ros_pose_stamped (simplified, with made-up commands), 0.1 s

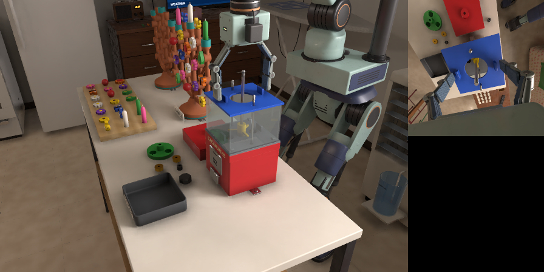R 543 178 252, 0 1 -100, -99 16 0, 122. Base. Camera 1033 771 578, -46 -73 -51, -84 55 -3
pose: {position: {x: 0.5428, y: 0.1777, z: 0.2520}, orientation: {x: -0.649, y: 0.761, z: 0.001, w: 0.004}}
gripper: {position: 0.1218}
base: {forward: 0.0000, left: 0.0000, turn_left: 0.000}

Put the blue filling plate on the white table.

pose: {position: {x: 0.5428, y: 0.1777, z: 0.2520}, orientation: {x: -0.645, y: 0.764, z: 0.001, w: 0.004}}
gripper: {position: 0.0938}
base: {forward: -0.0002, left: 0.0000, turn_left: 0.000}
